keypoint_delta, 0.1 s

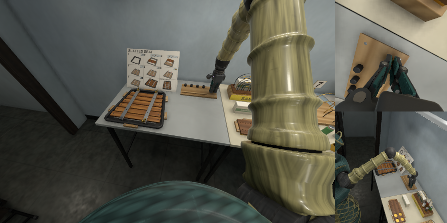R 348 545 773, 0 100 0, -2 0 -100, 7. Base. Head -18 45. Camera 593, 0 71 71, 100 0 0

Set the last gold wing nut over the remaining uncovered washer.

R488470495498499494502499508 B500500500 E501500
